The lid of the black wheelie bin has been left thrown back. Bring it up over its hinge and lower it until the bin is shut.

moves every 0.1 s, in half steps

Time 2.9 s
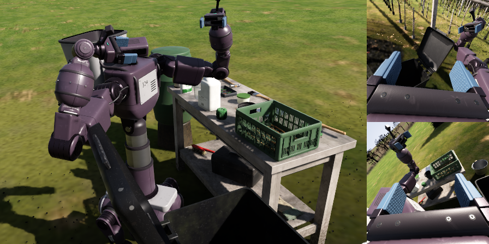C525 R443568556587513548539543418094e385639496 L527558631477508403403503524094e545634706

hold
R497502485502506503500
R491506462503516508500
R482512432504528512500
R476520407507540517500
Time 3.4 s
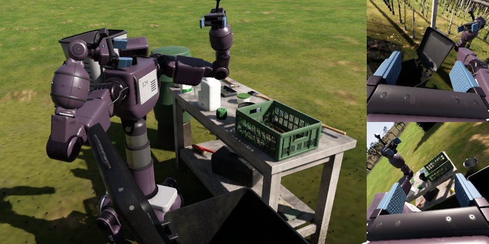C525 R441570545592517535523547415094e383641496 L527558631477508403403503524094e545634706

R472524393509546520500
R469528390508546521500
R469534390508546521500
R469538390508548521500
R469540392508548521500
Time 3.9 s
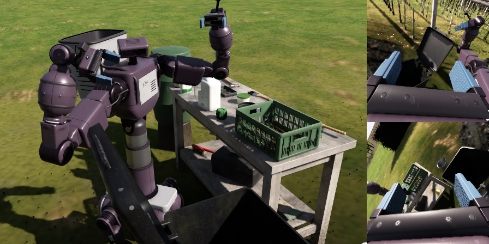C525 R434577518595532500482554418094e374646500 L527558631477508403403503524094e545634706

R467544394508546521500
R468548395509546520500
R468550395509546520500e442510528
R468552398507544520500e417498541
R465554400507544520500e399482551
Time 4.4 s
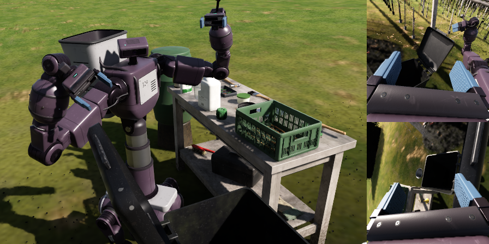C525 R426590490580550467441553438094e360649507 L527558631477508403403503524094e545634706

R467552411505540518500e420480543
R472548425504534517500e455488526
R479538439504526512500
R485530454503520508500
R492518474502512506500
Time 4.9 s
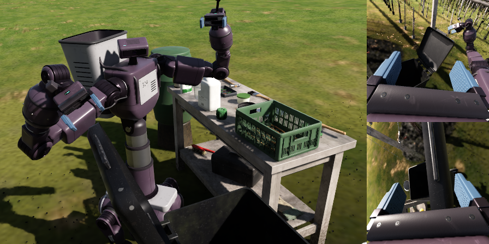C525 R419602470560562449420546462094e348646514 L527558631477508403403503524094e545634706

R496506491500506503500
hold
R501500502500500500500
R500500500500500500470
R508506494
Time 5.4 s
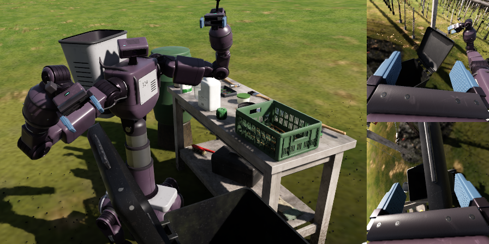C525 R419602470559562448419545463094e348646514 L527558631477508403403503524094e545634706

R520514483
R532524473
R540532463500502503500
R538532464
R531528474
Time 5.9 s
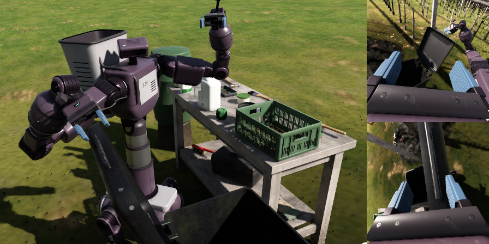C525 R427608462557563447418544463064e350646512 L527558631477508403403503524094e545634706

R523518484497500500500
R518506495497502500500
R522498504492502503500
R528494509486504508460
R536490514481506511460
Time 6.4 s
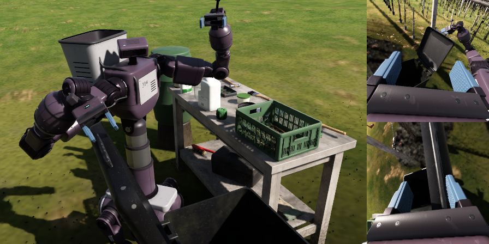C525 R434610462554560441416538462064e352644511 L527558631477508403403503524094e545634706

R547488518479506512460
R553486519478504513460
R554488521480502514460
R551490521484502511471
R550492519488502511500
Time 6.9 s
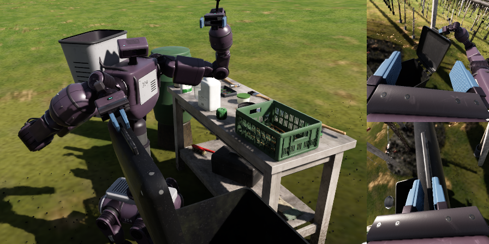C525 R448607467545554429411521460013e355633507 L527558631477508403403503524094e545634706

R548492520491500511500e523444484
R548492520492500513500e524438486
R548494520494500512500
R550494519494500512500
R551494521495502513500
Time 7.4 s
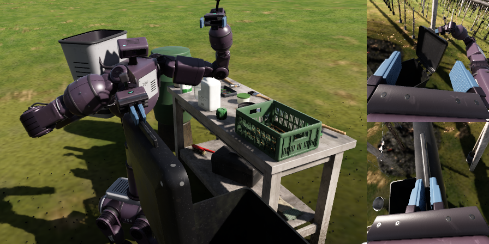C525 R460605473539554426409509459012e363617503 L527558631477508403403503524094e545634706

R551496521495502513500
R548498520495502511500
R547498518495500511500
R540498516495500511500
R534498513496502508500
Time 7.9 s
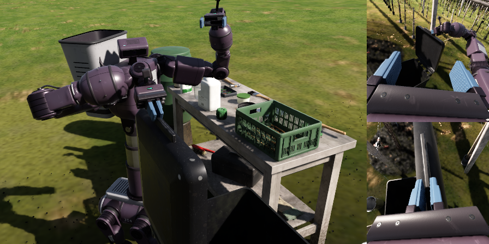C525 R473605479534554423409498459012e373601501 L527558631477508403403503524094e545634706

R522498507497502507500
hold
hold
hold
hold
hold
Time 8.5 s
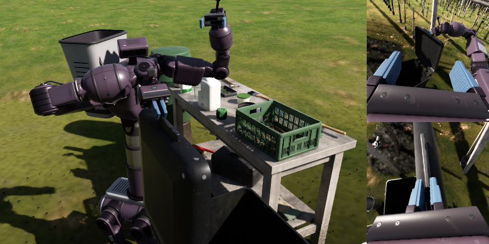C525 R475605480533554423409496459012e376597502 L527558631477508403403503524094e545634706

Re504508495
R500498497
Re505510494
hold
Re505512494
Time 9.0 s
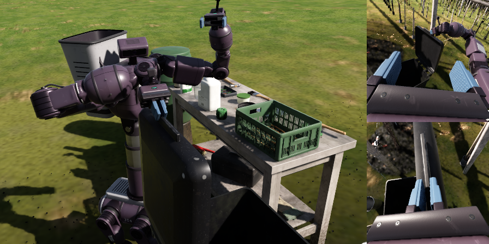C525 R475605480533554423409496459012e377600501 L527558631477508403403503524094e545634706

Re509518491
hold
Re509520491
Re514532488
R502498499500500500500e514534488
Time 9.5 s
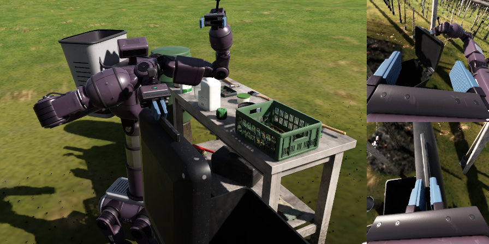C525 R475605480533554423409496459012e379607498 L527558631477508403403503524094e545634706

Re516536489
Re521540488
Re522548487
R502500499e528552488
Re529550489
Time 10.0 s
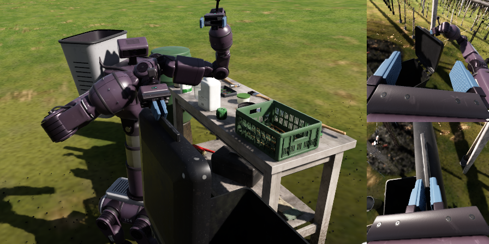C525 R475605480533554423409496459012e385618495 L527558631477508403403503524094e545634706

hold
hold
hold
hold
R513500505498500504505e503472500
